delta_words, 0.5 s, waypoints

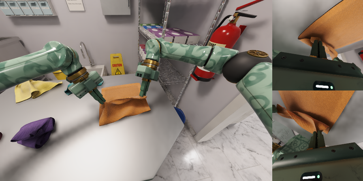R 31 297 306, -25 81 -53, 70 53 49, 4. L -153 304 271, 41 91 -9, 58 -18 79, 2. Base. Head -10 42. Camera 1217, 0 67 74, 100 0 0

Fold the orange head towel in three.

R right 5 up 32 near 35 tipaway 0 close 2 L right 6 up 23 near 29 tipnear 4 cw 1 tipright 1 close 1
